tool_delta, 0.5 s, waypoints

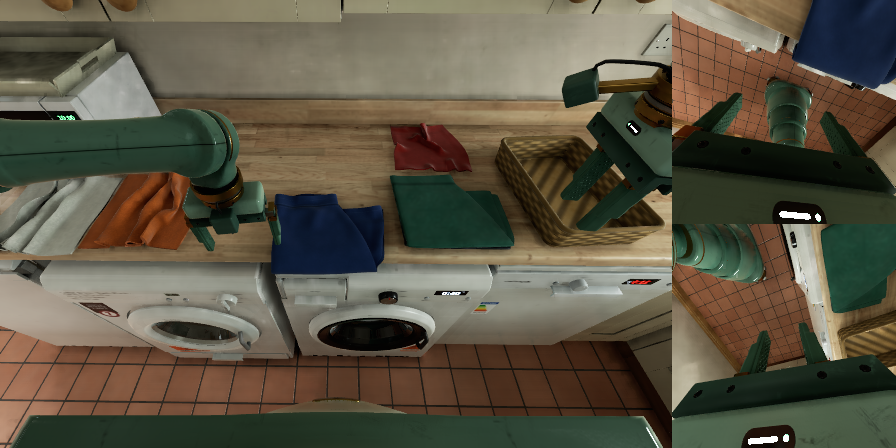R 308 259 233, 0 100 -1, 12 1 99, 41. L -168 418 292, 0 100 -1, 99 0 12, 110. Base. Head 0 52. Camera 1527, 0 78 62, 100 0 0

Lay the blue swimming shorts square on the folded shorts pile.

R525525523490501499500 L505502508502508513496 B500500500
